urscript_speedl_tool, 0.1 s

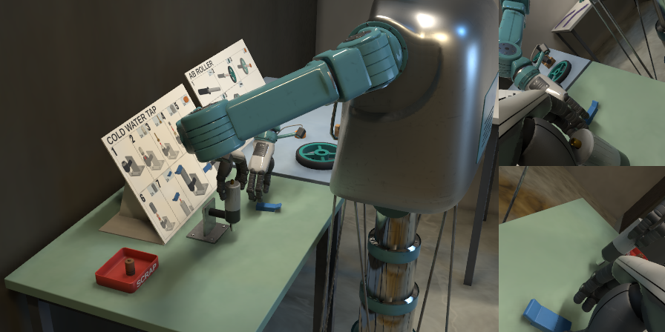R 26 836 1532, 0 100 0, -40 0 -91, 37, tips 15 21 125, 21 73 126, 4 72 125. L -49 748 1390, 0 100 -1, -57 -1 -82, 51, tips 15 -14 124, 22 -80 126, 4 -80 126. Base. Camera 886, 0 44 90, 100 1 0

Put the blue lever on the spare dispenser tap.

speedl(in_tool([0.000, 0.000, 0.000, 0.00, 0.00, 0.00]), a=5) # right
rq_move(156) # right
set_thumb([0.000, 0.000, 0.000]) # right
set_index([0.000, 0.000, 0.000]) # right
set_middle([0.000, 0.000, 0.000]) # right
speedl(in_tool([0.004, -0.007, 0.002, -0.01, 0.02, -1.49]), a=5) # left
rq_move(119) # left
set_thumb([0.000, 0.000, 0.000]) # left
set_index([0.000, 0.000, 0.000]) # left
set_middle([0.000, 0.000, 0.000]) # left
set_base([0.000, 0.000, 0.00])
